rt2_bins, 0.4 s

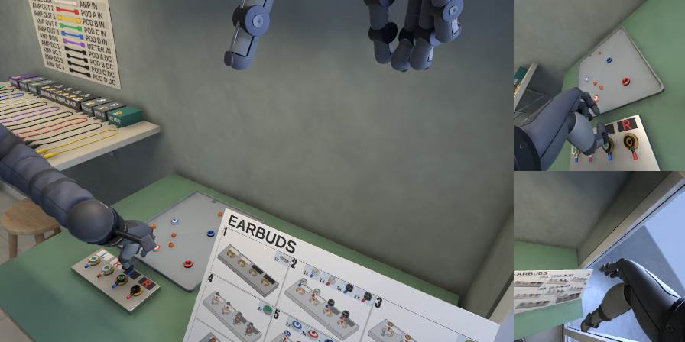R 479 -100 582, 0 0 -100, 100 0 0, 96, tips 15 -12 123, 21 106 124, 4 106 125, -13 107 122, -28 104 102. L 332 306 49, -8 6 -99, -64 -77 0, 6, tips 18 -31 106, 18 -63 108, 6 -43 74, -10 -40 66, -21 -39 59. Base. Camera 350 -301 618, 34 80 -49, 93 -37 6

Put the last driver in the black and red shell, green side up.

0 128 128 128 128 128 128 0 128 128 128 128 128 128 128 128 128 128 128 128 128 128 128 195 150 126 152 154 43 238 128 128 128 128 128 128 128 128 128 128 128 128 128 128 128 128 128 128
